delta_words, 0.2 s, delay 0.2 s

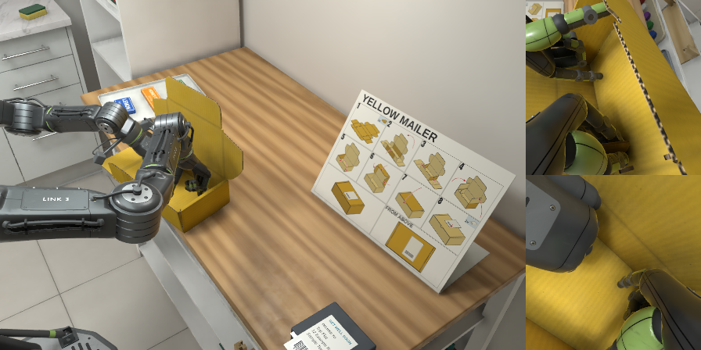R -207 860 931, -25 90 -37, 59 44 67, 71, tips 17 -8 124, 18 111 121, 6 44 75, -10 40 66, -22 39 60. L -270 883 1058, 14 90 41, -87 -9 49, 2, tips 15 -32 126, 21 -45 124, 4 -52 124, -12 -47 121, -27 -49 109. Base. Camera 1761, 0 65 76, 100 0 0

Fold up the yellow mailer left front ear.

R left 22 down 16 near 14 tipnear 4 cw 5 tipleft 2 open 12t507482492i501489504m500500501r500500500l501499499 L left 5 down 15 near 2 tipleft 1 close 2t502481494i500503499m500500500r500500500l500500500 B500500500
